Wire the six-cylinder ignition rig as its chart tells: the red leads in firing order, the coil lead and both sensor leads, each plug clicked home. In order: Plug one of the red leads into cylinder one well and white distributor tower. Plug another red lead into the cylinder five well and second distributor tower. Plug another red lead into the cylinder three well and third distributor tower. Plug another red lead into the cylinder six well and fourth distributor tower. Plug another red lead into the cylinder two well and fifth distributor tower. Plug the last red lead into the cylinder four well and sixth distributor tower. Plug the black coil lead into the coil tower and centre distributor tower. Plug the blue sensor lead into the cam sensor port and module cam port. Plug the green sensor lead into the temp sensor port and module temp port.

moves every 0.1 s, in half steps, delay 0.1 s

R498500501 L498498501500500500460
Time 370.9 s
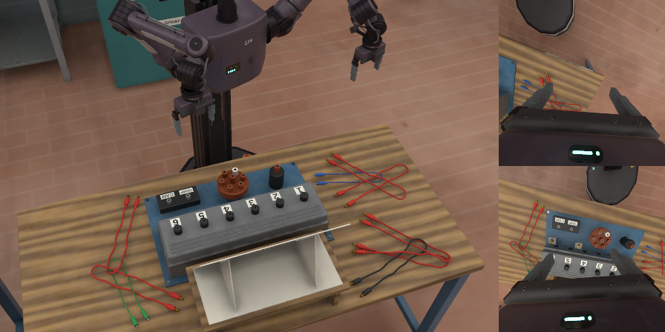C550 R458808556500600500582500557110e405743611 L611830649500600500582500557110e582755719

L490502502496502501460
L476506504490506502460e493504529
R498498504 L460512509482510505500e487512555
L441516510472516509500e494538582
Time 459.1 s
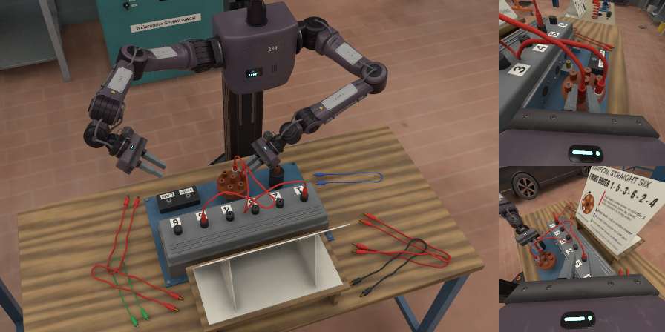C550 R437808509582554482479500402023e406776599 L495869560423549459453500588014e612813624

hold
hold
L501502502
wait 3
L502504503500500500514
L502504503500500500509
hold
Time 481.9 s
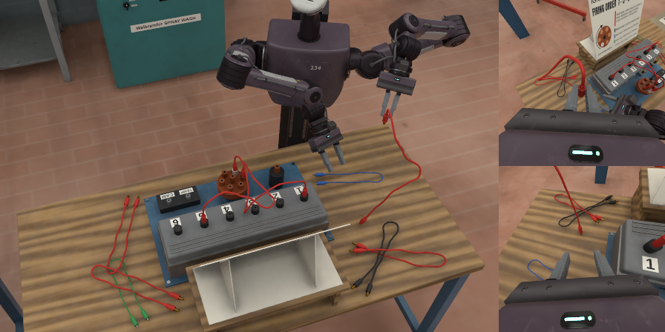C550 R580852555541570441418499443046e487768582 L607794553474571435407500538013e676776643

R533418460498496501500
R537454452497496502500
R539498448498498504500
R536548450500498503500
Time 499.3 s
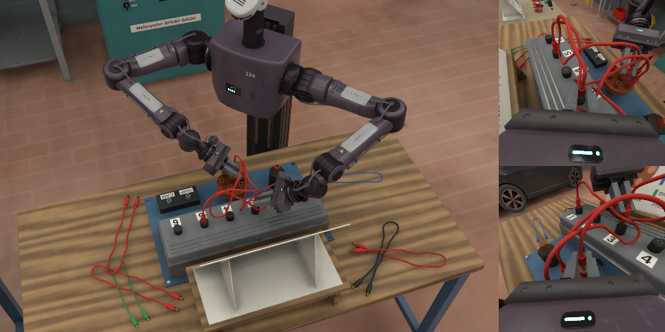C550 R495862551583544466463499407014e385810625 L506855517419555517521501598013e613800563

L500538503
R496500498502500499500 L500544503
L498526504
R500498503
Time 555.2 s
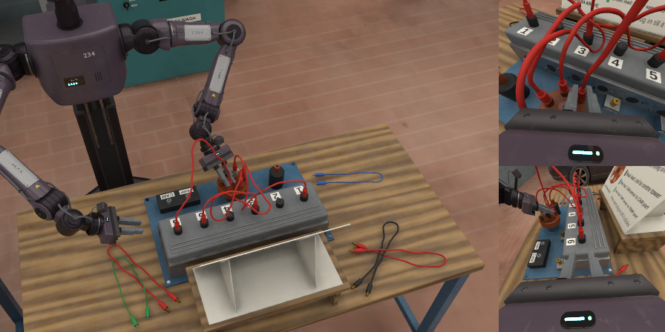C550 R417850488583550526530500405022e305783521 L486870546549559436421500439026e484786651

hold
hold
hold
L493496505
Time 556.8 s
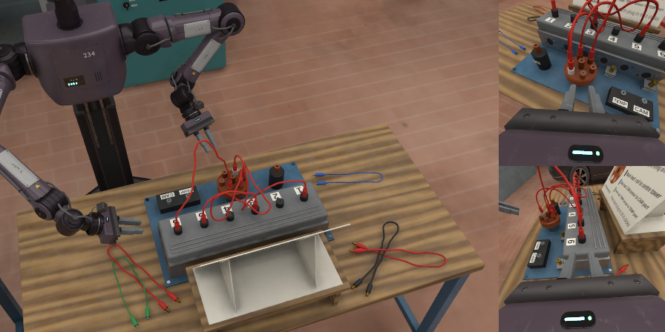C550 R417850488583550526530500405022e305783521 L466862587549559436421500439022e483775657

L483500541
L490500521
hold
hold
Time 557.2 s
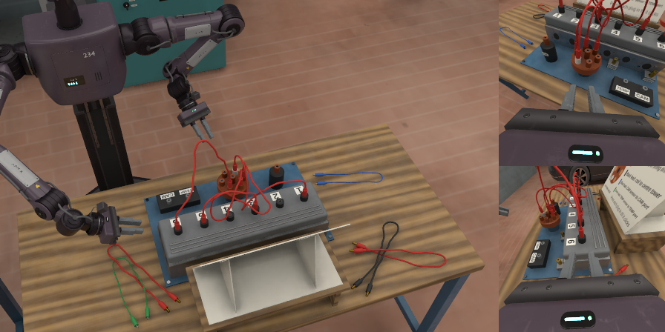C550 R417850488583550526530500405022e305783521 L464862593549559436421500439022e483777657

hold
hold
B503500501
B511500505
B522501512
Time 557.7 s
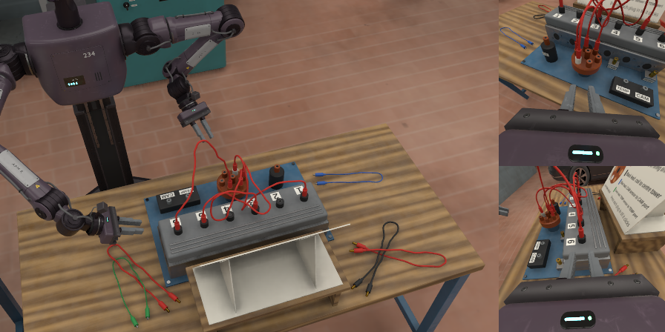C550 R418849487583549527531500405022e306783519 L464862593550558436421500438022e483777656

B533502517
B539502520
B540502520
B535501518
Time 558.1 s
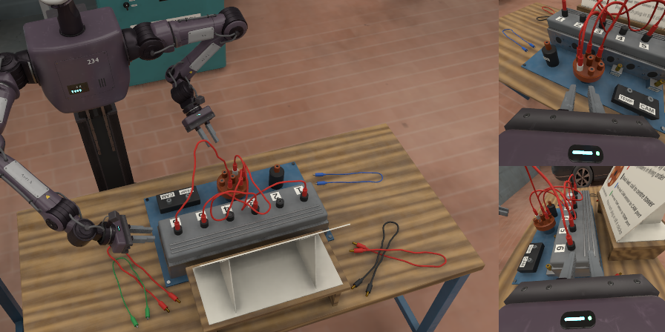C550 R431850477581550531536500407022e319784502 L472862584553559439425500434022e488777649

B526501513
B514501507
hold
hold
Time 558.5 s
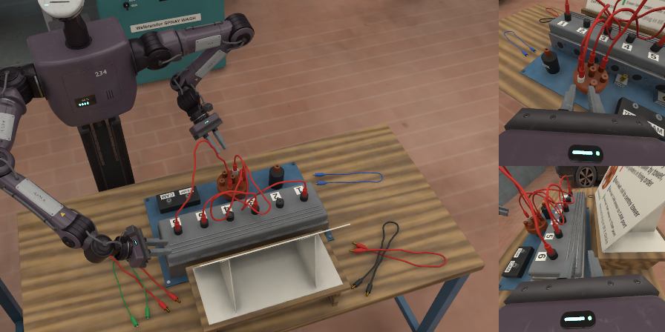C550 R440850470580550534539500408022e324783494 L477862579555559441427500432022e490777645

hold
hold
hold
hold
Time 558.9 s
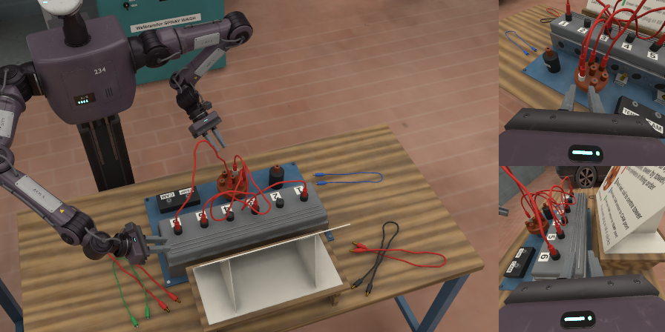C550 R439850471580550534539500408022e325783495 L476862580555559441427500432022e490777646

hold
hold
R497490502505506504511
R496482498512512506500
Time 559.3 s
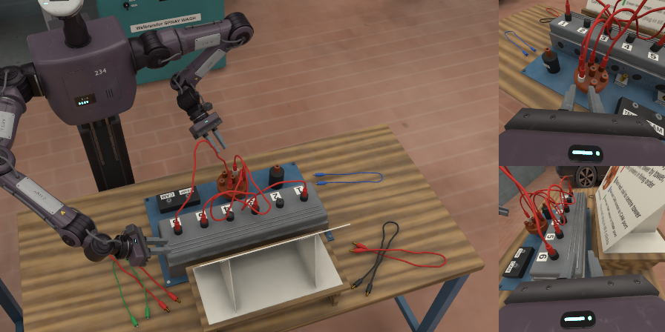C550 R439850471580550533538501408022e324783494 L477862580555559441427500432022e490777646

R497470495521520512500
R494460492530528518500
R494452492537536521500
R493450490540542523500
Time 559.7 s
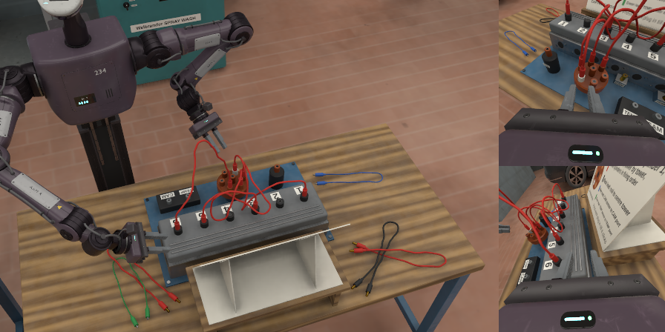C550 R439841469580553527515526405033e321779494 L477862580555559441427500432022e490777646

R493454490543544523500
R493462490543546523500
R493468490543546523500
R492472489542548522500
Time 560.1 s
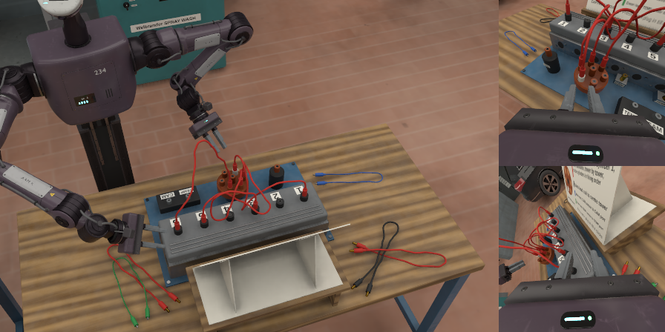C550 R438833467578560518476555420033e318776494 L477862580555559441427500432022e490777646

R492476489543548519500
R492480489541550517500
R493486490541550517500
R493492490540550516500
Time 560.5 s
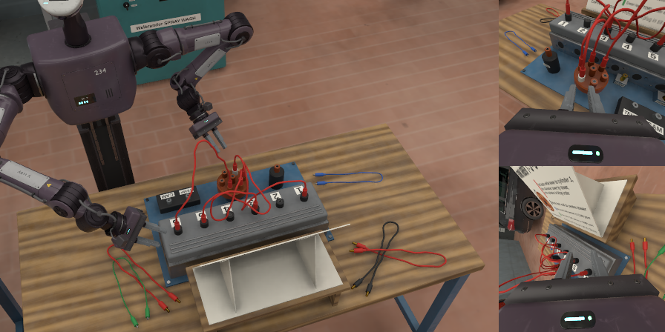C550 R437829464575566511447569451033e318776494 L477862580555559441427500432022e490777646

R492496489539552514500
R492500489538554512500
R493504490537554511500
R493508490537556511500
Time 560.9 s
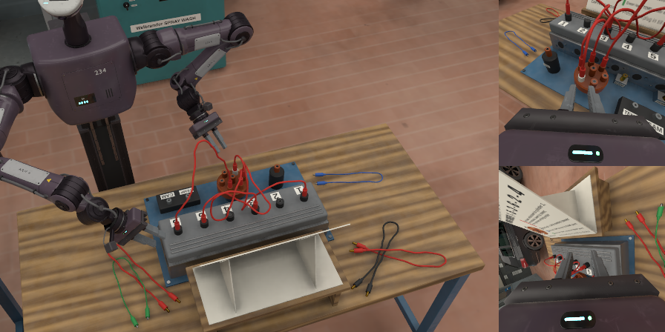C550 R436829461569572501428569504033e320778494 L477862580555559441427500432022e490777646

R492514489536556509500
R492520489535556508500e517510500
R490526490533558506500e513510501
R490528490533560506500e518516502
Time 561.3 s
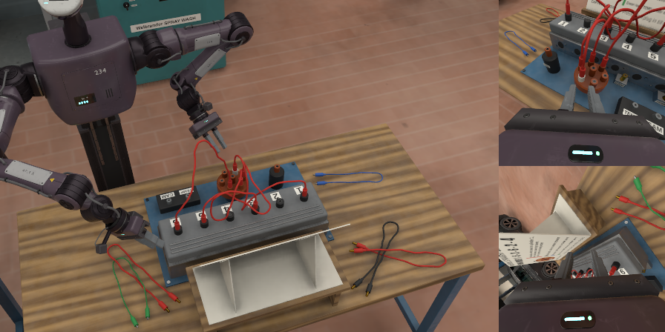C550 R435833458563577492437557552033e322780494 L477862580555559441427500432022e490777646

R492534489532560504500
R492540489530560501500
R490546490527560501500
R490550490527560501500 L497498500
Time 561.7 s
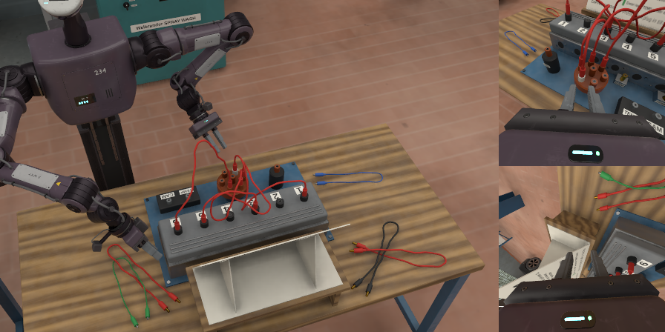C550 R433843455555581483469539586033e325787495 L477862580555559441427500432022e490777646

R492556489526562499500
R492562489525562497500
R492566489523562494500
R490572490521564492500
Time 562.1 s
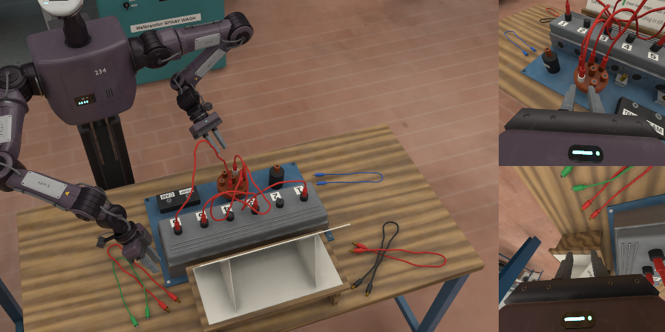C550 R432854453548584476508523597033e329795497 L477862580555559441427500432022e490777646

R489580488521564492500
R490584490519562492500
R490582490514556492500e527538520
R491572491511548492500e525530519
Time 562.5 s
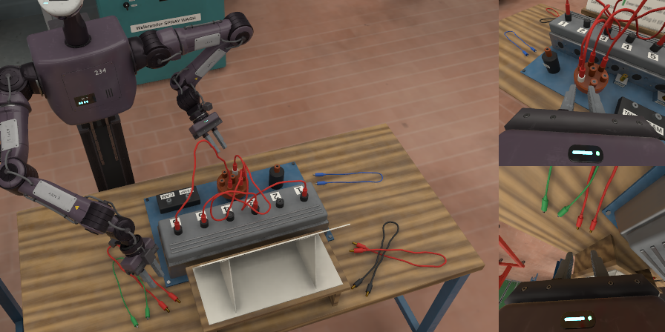C550 R430875450538586467558506582033e334805502 L477862580555559441427500432022e490777646

R494552495507536493500
R494534499504522495500
R497514500502510499500
R497502500
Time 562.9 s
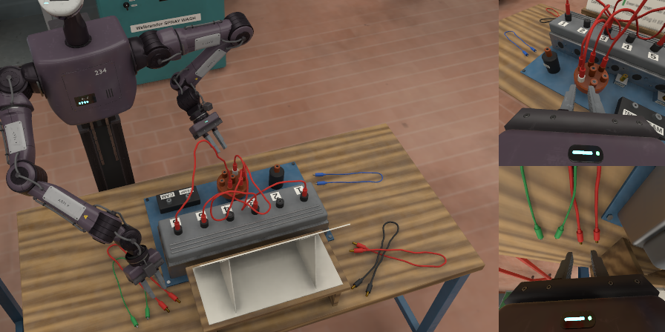C550 R430884449534587464572500569033e337809504 L477862580555559441427500432022e490777646

hold
hold
R497506500499498498496
R499518498
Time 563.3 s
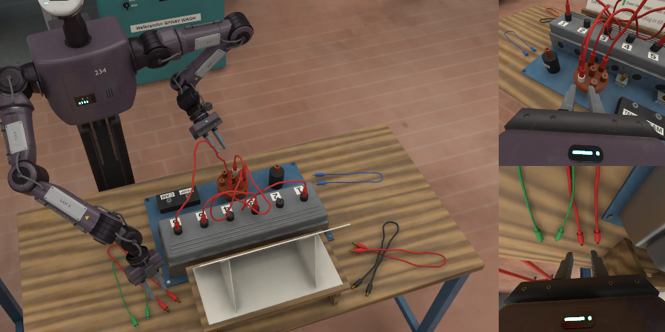C550 R430884449534587464572501569033e337809504 L477862580555559441427500432022e490777646

R500534497499498498500
R502542496499496498500
R499544496
R502538496499498498500
